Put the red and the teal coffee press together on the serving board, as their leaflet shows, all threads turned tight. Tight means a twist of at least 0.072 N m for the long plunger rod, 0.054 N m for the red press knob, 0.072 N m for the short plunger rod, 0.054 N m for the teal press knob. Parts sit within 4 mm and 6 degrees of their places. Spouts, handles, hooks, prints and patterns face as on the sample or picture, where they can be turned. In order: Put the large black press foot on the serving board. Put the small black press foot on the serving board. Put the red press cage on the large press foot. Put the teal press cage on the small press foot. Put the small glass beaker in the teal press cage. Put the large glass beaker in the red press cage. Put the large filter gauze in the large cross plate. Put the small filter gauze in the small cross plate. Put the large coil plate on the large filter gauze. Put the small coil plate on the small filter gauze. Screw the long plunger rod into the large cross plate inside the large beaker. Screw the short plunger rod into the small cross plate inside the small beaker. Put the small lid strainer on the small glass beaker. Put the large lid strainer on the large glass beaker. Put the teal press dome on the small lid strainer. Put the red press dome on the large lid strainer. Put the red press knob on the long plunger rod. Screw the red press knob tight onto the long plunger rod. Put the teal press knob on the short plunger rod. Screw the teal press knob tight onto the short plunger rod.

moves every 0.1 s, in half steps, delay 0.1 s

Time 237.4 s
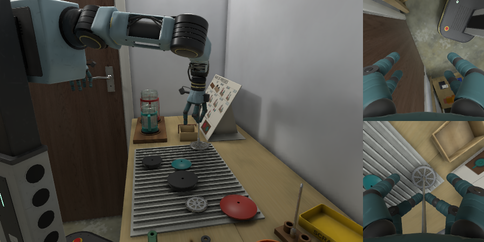C518 R516578484494600504557500582078t519453631i519547631m481508626r481492625e506496412 L374551546500600500482500402080t519548631i519452631m481452631r481548631e298494538

hold
R499506498
R499504498
R499500498
R498496501
R496492502
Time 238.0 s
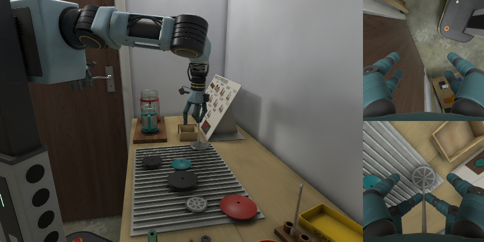C518 R516578485494600504557500582078t519453631i519547631m481508626r481492625e506497412 L374552546500600500482500402080t519548631i519452631m481452631r481548631e298494538

R495488503
R493488504
R493490504
hold
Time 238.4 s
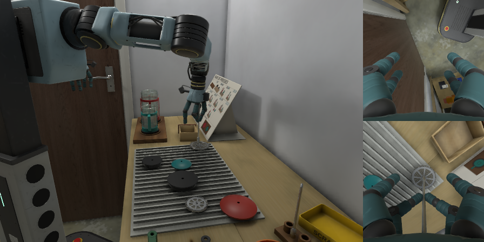C518 R516577485493600504558500582078t519453631i519547631m481509626r481492625e506496412 L374551546500600500482500402080t519548631i519452631m481452631r481548631e298494538

hold
hold
hold
R501500497
R503504494
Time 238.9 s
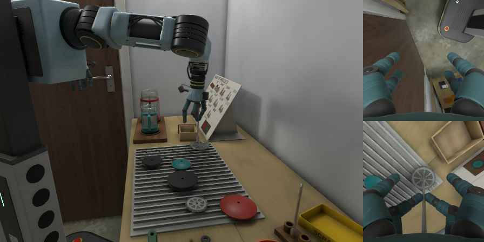C518 R515576486493600504557500582078t519453631i519547631m481509626r481492625e506496412 L374551546500600500482500402080t519548631i519452631m481452631r481548631e298494538

R503506494501500502500
R502508495
R501508497
R499508498
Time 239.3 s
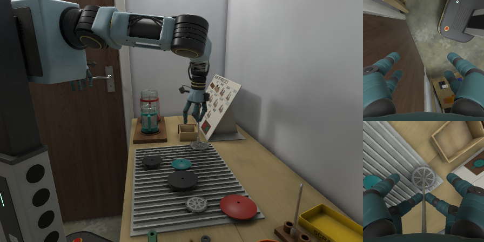C518 R516577485493600505557500582078t519453631i519547631m481509626r481492625e506496412 L374551546500600500482500402080t519548631i519452631m481452631r481548631e298494538

R499508498
R497508499
hold
hold
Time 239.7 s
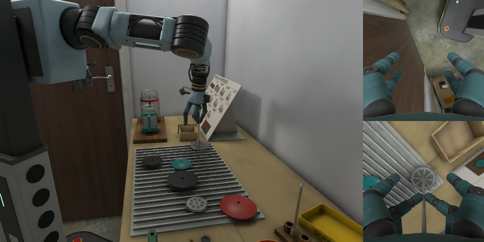C518 R516579485492600505557501582078t519453631i519547631m481509626r481492625e506497412 L374551546500600500482500402080t519548631i519452631m481452631r481548631e298494538

hold
hold
R497494499
R496490500
R496486500
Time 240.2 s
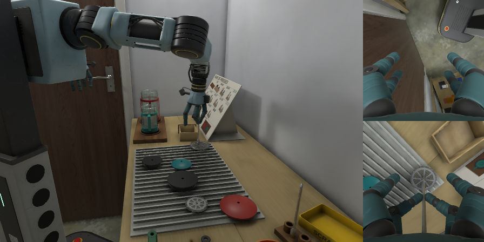C518 R516579485492600505557500582078t519453631i519547631m481509626r481492625e506497412 L374551546500600500482500402080t519548631i519452631m481452631r481548631e298494538

R496486500
R496486502
R495488503
R496490502
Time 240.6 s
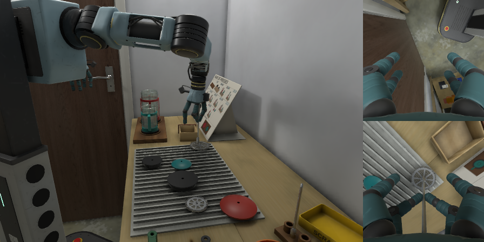C518 R516577485492600505557501582078t519453631i519547631m481509626r481492625e506497412 L374551546500600500482500402080t519548631i519452631m481452631r481548631e298494538

R496494500
R497496499
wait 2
R499500494
R502504490499500498500
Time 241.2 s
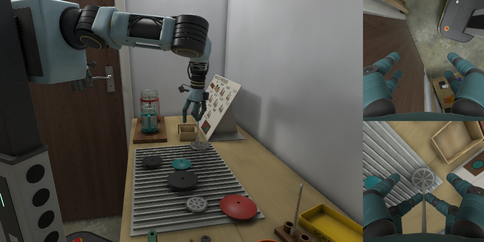C518 R515576486492600505557501582078t519453631i519547631m481509626r481492625e506496412 L374551546500600500482500402080t519548631i519452631m481452631r481548631e298494538

R501506488
R500506491
R499506494
R498508496
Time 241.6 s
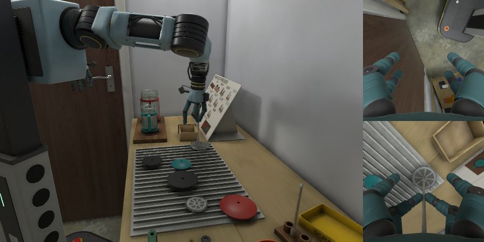C518 R516577484493600504557500582078t519453631i519547631m481509626r481492625e506496411 L374551546500600500482500402080t519548631i519452631m481452631r481548631e298494538

R499508498
R499508498
hold
hold
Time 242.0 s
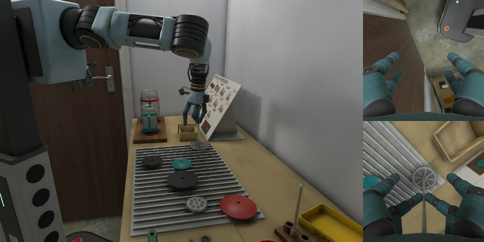C518 R516579484493600504557501582078t519453631i519547631m481509626r481492625e506497411 L374551546500600500482500402080t519548631i519452631m481452631r481548631e298494538

hold
R497490499
R499482498
R502482499
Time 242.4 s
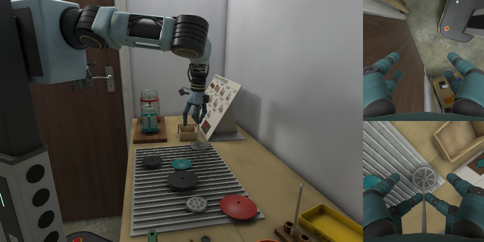C518 R516579484493600504557501582078t519453631i519547631m481509626r481492625e506497411 L374551546500600500482500402080t519548631i519452631m481452631r481548631e298494538

R505486497
R507492496
R508496498
R504500498
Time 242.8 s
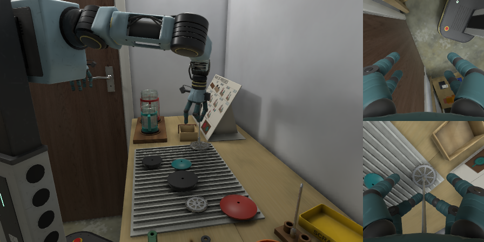C518 R517577484493600504557501582078t519453631i519547631m481509626r481492625e506496411 L374551546500600500482500402080t519548631i519452631m481452631r481548631e298494538

R502504499
R499506498
R499508498
R497510499
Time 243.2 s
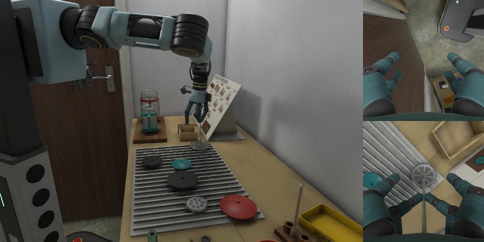C518 R517578484493600504557501582078t519453631i519547631m481509626r481492625e506496411 L374551546500600500482500402080t519548631i519452631m481452631r481548631e298494538

R497510499
R497508499
hold
hold
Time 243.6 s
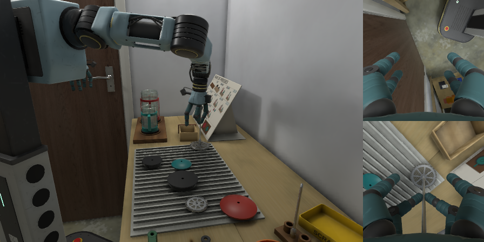C518 R517579484493600504558500582078t519453631i519547631m481509626r481492625e506497411 L374551546500600500482500402080t519548631i519452631m481452631r481548631e298494538

R499502498
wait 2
R504502503502536499500
R507502505502572499500
R511502508500598500500
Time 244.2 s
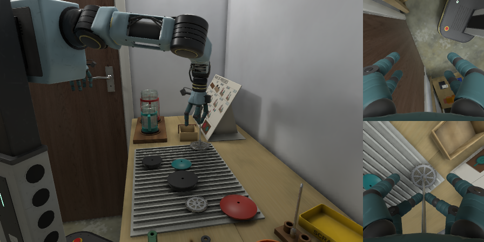C518 R517579484494600505561500579078t519453631i519547631m481509626r481492625e506497411 L374551546500600500482500402080t519548631i519452631m481452631r481548631e298494538

R513502507501606502500
R514502506501608502500
R515502503502608499500
R515502499502608499500
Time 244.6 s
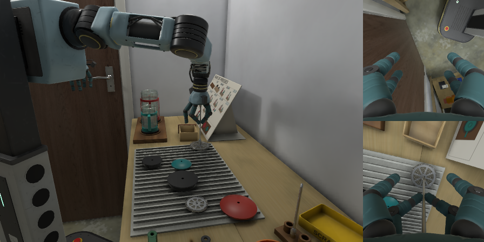C518 R520579485498600507595500530078t519453631i519547631m481508626r481492625e506497411 L374551546500600500482500402080t519548631i519452631m481452631r481548631e298494538

R516502496502608499500
R515502494500610500500e503496505
R514502492500610500500
R513502491502608499500
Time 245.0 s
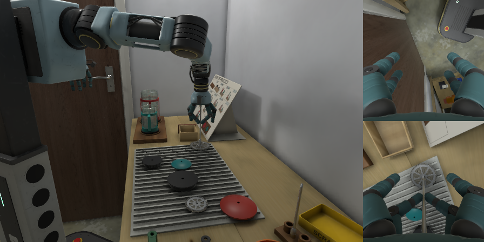C518 R523579485503600507594500467078t519453631i519547631m481508626r481492625e506497411 L374551546500600500482500402080t519548631i519452631m481452631r481548631e298494538

R511502487502608499500
R509502484502608499500
R508502482500610500500
R506502481500610500500
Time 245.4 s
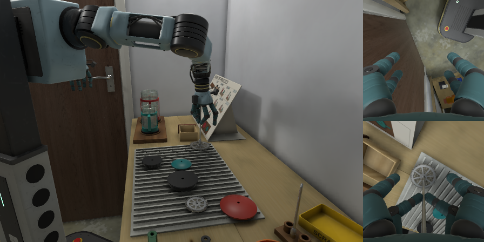C518 R525579484507600504555500417078t519453631i519547631m481508626r481492625e506496411 L374551546500600500482500402080t519548631i519452631m481452631r481548631e298494538

R502502483500608500500
R499502482499608498500
R497502481499608498500
R493502483499610498500
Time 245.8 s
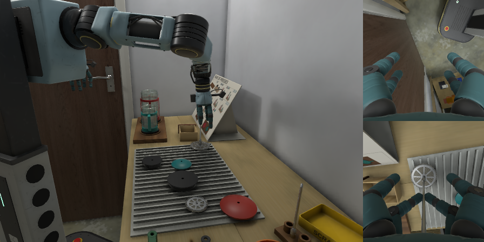C518 R526579481508600500494500400078t519453631i519547631m481508626r481492625e506496411 L374551546500600500482500402080t519548631i519452631m481452631r481548631e298494538

R491502482500610500500
R490502485500608500500
R486502487500608500500
R484502488499608498500
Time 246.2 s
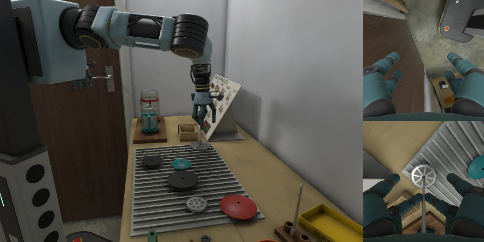C518 R525579478506600495434500424078t519453631i519547631m481508626r481492625e506496411 L374551546500600500482500402080t519548631i519452631m481452631r481548631e298494538

R484502491499608498500
R483502493498608501500
R481502494498610501500
R481502499498610501500
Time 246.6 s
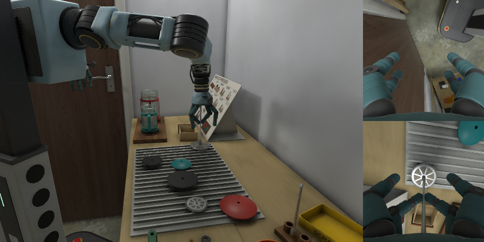C518 R522579477502600493402500479078t519453631i519547631m481508626r481492625e506497411 L374551546500600500482500402080t519548631i519452631m481452631r481548631e298494538

R480502501500608500500
R481502503500608500500
R482502505500608500500
R484502509498610501500
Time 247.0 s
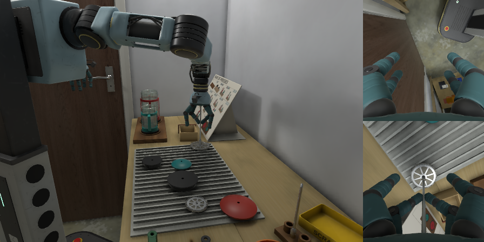C518 R519579477497600493409500542078t519453631i519547631m481508626r481492625e506497411 L374551546500600500482500402080t519548631i519452631m481452631r481548631e298494538

R488502511498610501500
R489502513498608501500e503498505
R491502512501602502500
R494502510501572502500
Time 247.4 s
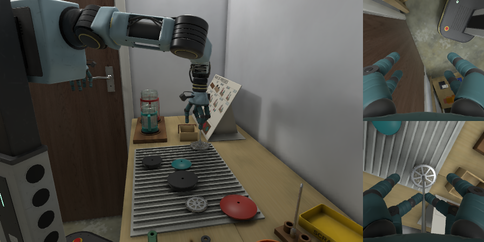C518 R517579479493600496454500589078t519453631i519547631m481508626r481492625e506497411 L374551546500600500482500402080t519548631i519452631m481452631r481548631e298494538

hold
R498502501500514500500
hold
hold
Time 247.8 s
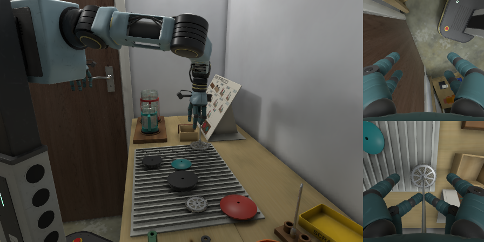C518 R517579480492600499483500599078t519453631i519547631m481508626r481492625e506496411 L374551546500600500482500402080t519548631i519452631m481452631r481548631e298494538

hold
Rm500508500r500492500
Rm500507499r500493499
hold
Rm500507502r500493502
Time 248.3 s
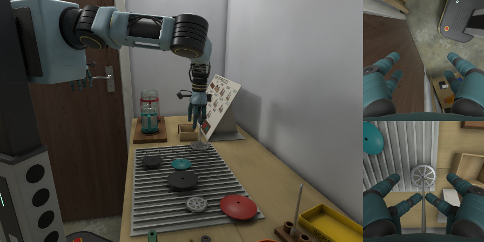C518 R517579480493600499484500599078t519453631i519547631m481512625r481488625e506496411 L374551546500600500482500402080t519548631i519452631m481452631r481548631e298494538

Rm500500503r500500503
Rm500497502r500504502
Rm500496502r500504502
Rm500498502r500502502
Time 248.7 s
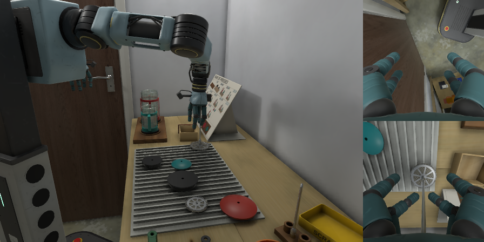C518 R517579480492600499484500599078t519453631i519547631m481515627r481485627e506496411 L374551546500600500482500402080t519548631i519452631m481452631r481548631e298494538

Rm500500503r500500503
Rm500502503r500498503
Rr500498502
hold
Rr500499501
hold
R499502494498474501500
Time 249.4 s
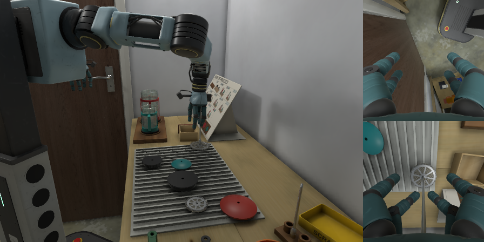C518 R517579480492600499484500599078t519453631i519547631m481516631r481485631e506496411 L374551546500600500482500402080t519548631i519452631m481452631r481548631e298494538

R502502487498430501500
R507502483500390500500
R511502483500368500500
R514502483498360501500
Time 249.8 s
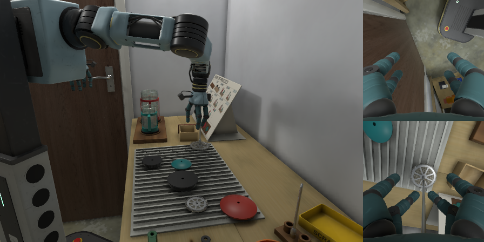C518 R517579479493600496453500588078t519453631i519547631m481516631r481485631e506496411 L374551546500600500482500402080t519548631i519452631m481452631r481548631e298494538

R516502487498358501500
R518502491498358501500
R520502494500358500500
R520502499499358498500
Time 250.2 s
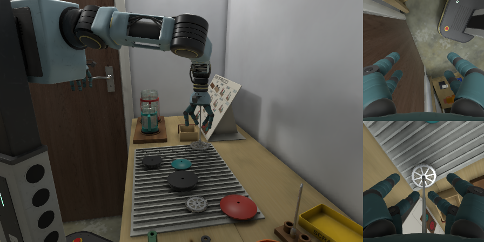C518 R520579477498600493403500524078t519453631i519547631m481516631r481485631e506497411 L374551546500600500482500402080t519548631i519452631m481452631r481548631e298494538

R518502504499358498500
R515502508499356498500
R516502512499356498500
R512502514499358498500
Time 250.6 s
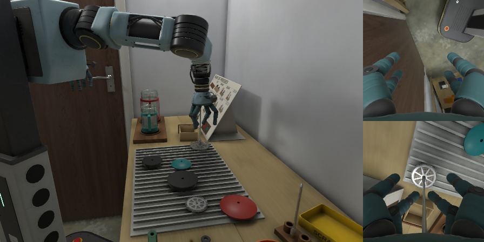C518 R524579477504600494418500443078t519453631i519547631m481516631r481485631e506497411 L374551546500600500482500402080t519548631i519452631m481452631r481548631e298494538

R509502516499358498500
R503502519499358498500
R499502519500358500500
R494502519500358500500
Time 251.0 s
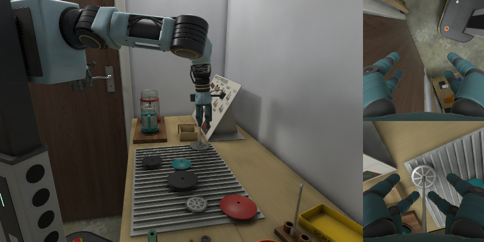C518 R526579481508600499488500401078t519453631i519547631m481516631r481485631e506497411 L374551546500600500482500402080t519548631i519452631m481452631r481548631e298494538

R491502516502358499500e503496505
R488502516502358499500
R484502513502358499500
R481502508502356499500
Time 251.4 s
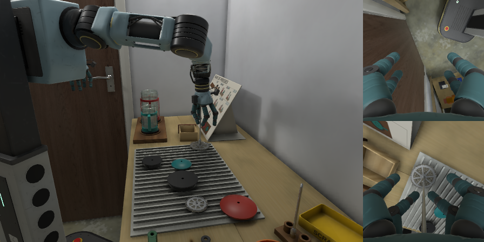C518 R524579484506600505566500425078t519453631i519547631m481516631r481485631e506496412 L374551546500600500482500402080t519548631i519452631m481452631r481548631e298494538

R478502505502356499500
R478502501500358500500
R478502496500358500500
R480502493501358502500
